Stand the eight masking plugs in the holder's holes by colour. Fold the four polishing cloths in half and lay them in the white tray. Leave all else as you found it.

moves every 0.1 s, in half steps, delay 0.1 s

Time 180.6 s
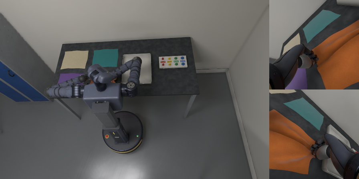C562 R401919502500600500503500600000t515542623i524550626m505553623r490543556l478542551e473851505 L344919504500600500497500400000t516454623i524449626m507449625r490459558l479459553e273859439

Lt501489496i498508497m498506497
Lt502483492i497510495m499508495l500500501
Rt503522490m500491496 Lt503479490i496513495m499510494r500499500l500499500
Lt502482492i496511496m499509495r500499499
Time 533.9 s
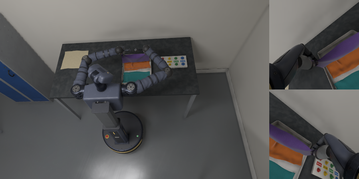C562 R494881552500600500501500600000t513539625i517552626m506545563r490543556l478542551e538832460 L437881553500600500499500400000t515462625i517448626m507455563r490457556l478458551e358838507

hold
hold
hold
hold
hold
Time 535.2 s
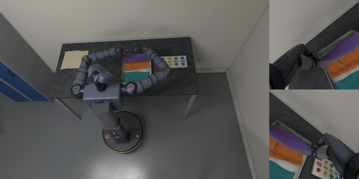C562 R494881552500600500501500600000t513539625i517552626m506545563r490543556l478542551e538832460 L437881553500600500499500400000t515462625i517448626m507455563r490457556l478458551e358838507

hold
hold
hold
hold
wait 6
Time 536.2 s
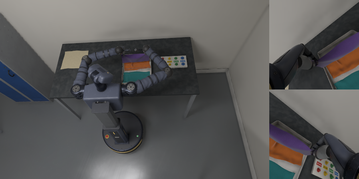C562 R494881552500600500501500600000t513539625i517552626m506545563r490543556l478542551e538832460 L437881553500600500499500400000t515462625i517448626m507455563r490457556l478458551e358838507

hold
hold
hold
hold
hold
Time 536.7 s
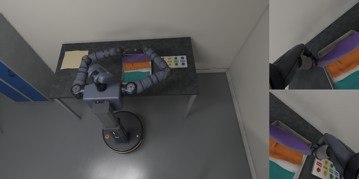C562 R494881552500600500501500600000t513539625i517552626m506545563r490543556l478542551e538832460 L437881553500600500499500400000t515462625i517448626m507455563r490457556l478458551e358838507

hold
hold
hold
hold
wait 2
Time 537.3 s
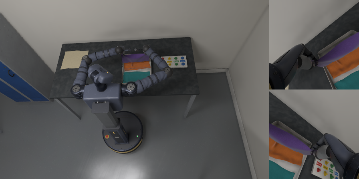C562 R494881552500600500501500600000t513539625i517552626m506545563r490543556l478542551e538832460 L437881553500600500499500400000t515461625i517448626m507455563r490457556l478458551e358838507

hold
hold
hold
hold
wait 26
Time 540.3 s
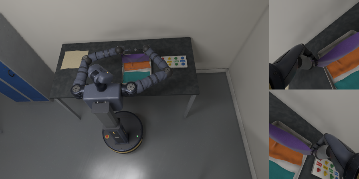C562 R494881552500600500501500600000t513539625i517552626m506545563r490543556l478542551e538832460 L437881553500600500499500400000t515461625i517448626m507455563r490457556l478458551e358838507

hold
hold
hold
hold
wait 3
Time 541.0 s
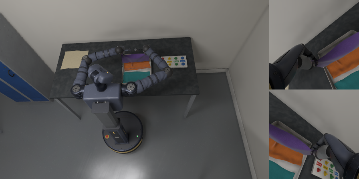C562 R494881552500600500501500600000t513539625i517552626m506545563r490543556l478542551e538832460 L437881553500600500499500400000t515461625i517448626m507455563r490457556l478458551e358838507

hold
hold
hold
hold
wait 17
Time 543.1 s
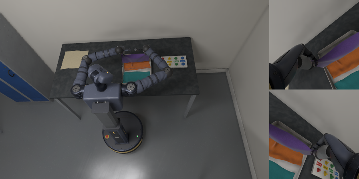C562 R494881552500600500501500600000t513539625i517552626m506545563r490543556l478542551e538832460 L437881553500600500499500400000t515461625i517448626m507455563r490457556l478458551e358838507

hold
hold
hold
hold
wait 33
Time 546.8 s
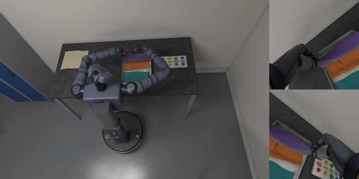C562 R494881552500600500501500600000t513539625i517552626m506545563r490543556l478542551e538832460 L437881553500600500499500400000t515461625i517448626m507455563r490457556l478458551e358838507

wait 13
R498500499 L498500499
R501508493 L501508493
R503516484 L503516484
R503526477 L502524476
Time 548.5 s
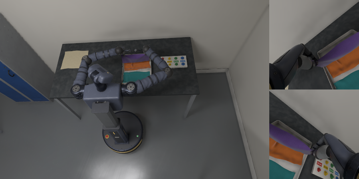C562 R494883551500600500501500600000t513539625i517552626m506545563r490543556l478542551e539833459 L437883551500600500499500400000t515461625i517448626m507455563r490457556l478458551e358839507

R504530473 L503528471
R503532471 L503532471
R502530473 L503530471
R500528474 L502528473
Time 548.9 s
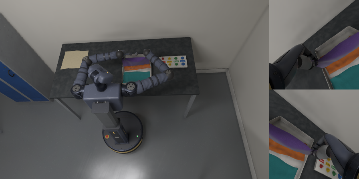C562 R495890545500600500501500600000t513539625i517552626m506545563r490543556l478542551e541835454 L438889545500600500499500400000t515461625i517448626m507455563r490457556l478458551e357843507

R500526474 L499526476
R501526477 L498524477
R499524479 L499524479
R499522479 L499522479
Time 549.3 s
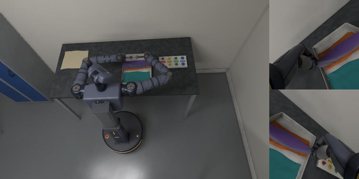C562 R495896540500600500501500600000t513539625i517552626m506545563r490543556l478542551e542836450 L438895540500600500499500400000t515461625i517448626m507455563r490457556l478458551e357847507

R499520479 L499520479e500502500
R499518479 L498518480e500502500
R498518480 L498518480
R499518479 L499518479
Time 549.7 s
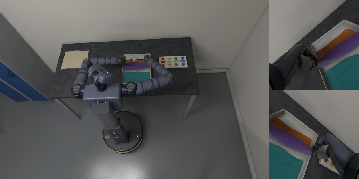C562 R495900535500600500501500600000t513539625i517552626m506545563r490543556l478542551e543837447 L438899535500600500499500400000t515461625i517448626m507455563r490457556l478458551e356848507

R499516479 L499518479
R499516479 L499516479
R499516479 L499516479
R499516479 L499516479
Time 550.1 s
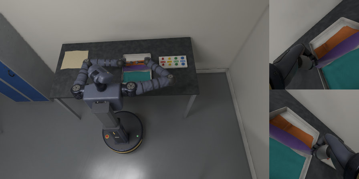C562 R495904530500600500501500600000t513539625i517552626m506545563r490543556l478542551e544838444 L438904530500600500499500400000t515461625i517448626m507455563r490457556l478458551e356851506

R498516480 L499518479
R498518480 L499518479
R501518480 L498518480
R499518479 L501518480
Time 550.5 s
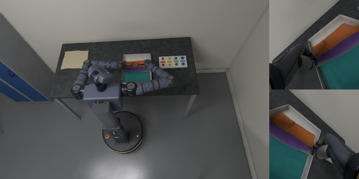C562 R494908526500600500501500600000t513539625i517552626m506545563r490543556l478542551e544838441 L438907526500600500499500400000t515461625i517448626m507455563r490457556l478458551e357854506

R499518479 L501518480
R499518479 L499518479
R499518479 L498518480
R499518479 L498520480
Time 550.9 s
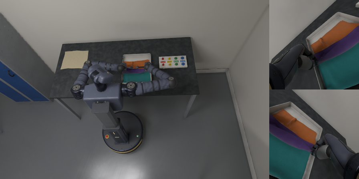C562 R494912521500600500501500600000t513539625i517552626m506545563r490543556l478542551e545839438 L438912521500600500499500400000t515461625i517448626m507455563r490457556l478458551e357856505

R500518482 L498520480
R498518480 L500518482e504504498
R498518480 L500516482
R500516482 L501516480
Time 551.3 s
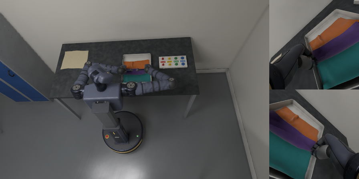C562 R494916517500600500501500600000t513539625i517552626m506545563r490543556l478542551e545839436 L438916517500600500499500400000t515461625i517448626m507455563r490457556l478458551e358858504

R500516482 L500518482
R500516482 L500518482
R498516483 L498518483e502526491
R498518483 L500518484e500530490
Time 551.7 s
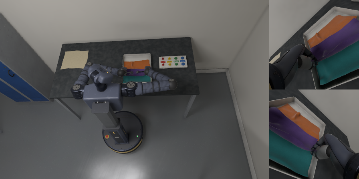C562 R494920513500600500501500600000t513539625i517552626m506545563r490543556l478542551e545839434 L438920513500600500499500400000t515461625i517448626m507455563r490457556l478458551e358862503

R501516483 L500516484e499530489
R501514483 L500516484e500530487
R498514483 L498516483e500530487
R498514483 L498514483e499526489
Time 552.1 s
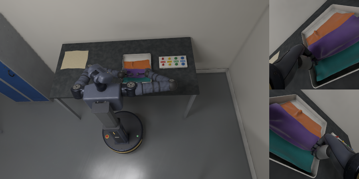C562 R494923510500600500501500600000t513539625i517552626m506545563r490543556l478542551e546839433 L438923510500600500499500400000t515461625i517448626m507455563r490457556l478458551e358869500

R500512484 L500512484e502526488
R499512486 L500512484e499524489
R499512486 L500510484e500524487
R500510484 L499510486e500524487
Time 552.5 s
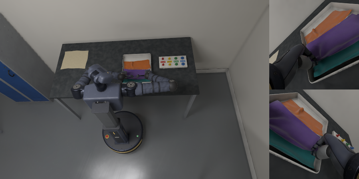C562 R494926506500600500501500600000t513539625i517552626m506545563r490543556l478542551e546839432 L438926507500600500499500400000t515461625i517448626m507455563r490457556l478458551e358874498

R500508484 L499510486e500522487
R499506489 L499506489e502514491
R499504494 L499504494
hold
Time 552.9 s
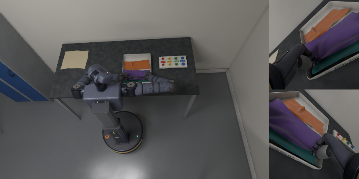C562 R494927504500600500501500600000t513539625i517552626m506545563r490543556l478542551e546839431 L438927505500600500499500400000t515461625i517448626m507455563r490457556l478458551e358877496

L500500497
hold
hold
L500500500
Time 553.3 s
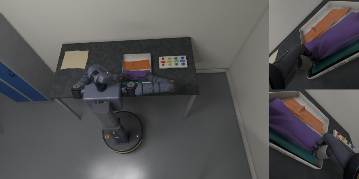C562 R494927504500600500501500600000t513539625i517552626m506545563r490543556l478542551e546839431 L438927504500600500499500400000t515461625i517448626m507455563r490457556l478458551e358877496

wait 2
R501498498
hold
R500500500
hold
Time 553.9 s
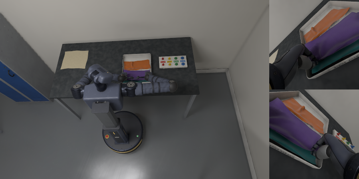C562 R494927504500600500501500600000t513539625i517552626m506545563r490543556l478542551e546839431 L438927504500600500499500400000t515461625i517448626m507455563r490457556l478458551e358877496

hold
hold
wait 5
L500498497e501508496
R500498497 L499494494e501512493
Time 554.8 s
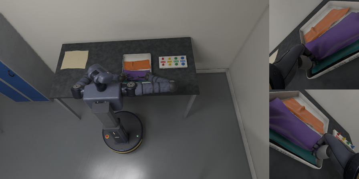C562 R494927504500600500501500600000t513539625i517552626m506545563r490543556l478542551e546839431 L438927504500600500499500400000t515461625i517448626m507455563r490457556l478458551e358878496

L499494492e500514490
L499494492e500514490
R498498499 L498494493e502510494
L499494494
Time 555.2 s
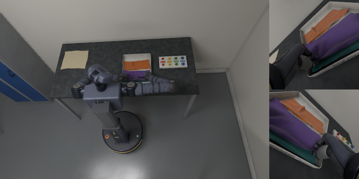C562 R494927503500600500501500600000t513539625i517552626m506545563r490543556l478542551e546839430 L438926503500600500499500400000t515461625i517448626m507455563r490457556l478458551e358881494

R500498500
L501498498
hold
hold
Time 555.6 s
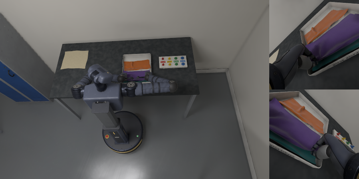C562 R494926503500600500501500600000t513539625i517552626m506545563r490543556l478542551e546839430 L438925502500600500499500400000t515461625i517448626m507455563r490457556l478458551e358881494

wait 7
Rt503512496i502490496m500500502r500499502l501500501 Lt501488495i502512495m500500502r500501502l500501501
Rt503500499i500502499m500499507r500498506l501498503 Lt501498498i500500499m500501506r500501503l501502505
Rt502492500i498514501m500500508l501498507 Lt500506499i499491499m500501510r500502508l500501505
Rt502489500i498512499m500500506r500499508l500499504 Lt500508500i498490500m500501509r500502505l501502507
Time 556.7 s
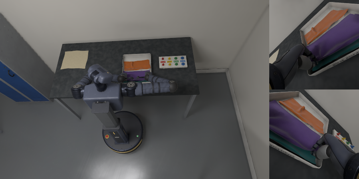C562 R494926503500600500501500600000t515538624i517555625m507544569r490541560l479540554e546839430 L438925502500600500499500400000t515462624i517446625m507456569r490458560l478460555e358881494

Rl500499502 Lt500509501i499490500m500500502r500501503
Rt500496500m500500502l500500502 Lt500504500i499495500m500500502r500500502
Ri500501500 Lt500501500i500499500r500500502
Rm500500502 Lr500500502
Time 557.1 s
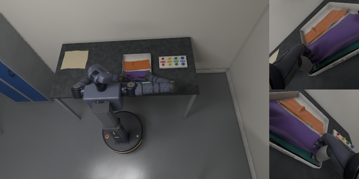C562 R494926503500600500501500600011t515529624i515565625m507544572r490540566l479539558e546839430 L438925502500600500499500400008t515470624i515437625m507457573r490459564l479461559e358881494

Rl500500502 Lr500500502
Rm500499501
Rm500499501 Lr500501501
hold
R500498500
R500494500 L500494500
R500490500 L499490502
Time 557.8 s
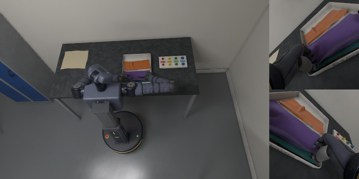C562 R494926503500600500501500600010t515529624i516565625m507543574r490540566l478539560e546839430 L438925502500600500499500400008t515470624i515437625m507457574r490460566l479461560e358881494

R500486500 L499486502
R499482502 L499484502
R499482502 L499482504
R500482503 L499484507
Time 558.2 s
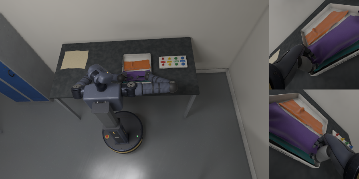C562 R494923504500600500501500600010t515529624i516565625m507543574r490540566l478539560e546838428 L438922503500600500499500400008t515470624i515437625m507457574r490460566l479461560e358879495

R501482508 L500486516
R500484516 L498488524
R500486526 L496490533
R500486534 L495490537
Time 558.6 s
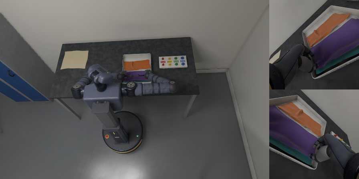C562 R494919507500600500501500600010t515529624i516565625m507543574r490540566l478539560e546838429 L437919508500600500499500400008t515470624i515437625m507457574r490460566l479461560e357878496

R501490537 L496494536
R500496534 L496500533
R502500533 L497502532e492488506
R502502533 L497504532e494486508
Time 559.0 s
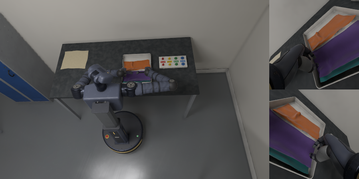C562 R495918514500600500501500600010t515529624i516565625m507543574r490540566l478539560e545839435 L437918514500600500499500400008t515470624i515437625m507457574r490460566l479461560e356875497

R502504533 L497508532
R502506533 L497512532
R500506526 L498510524
R500506518 L499508517
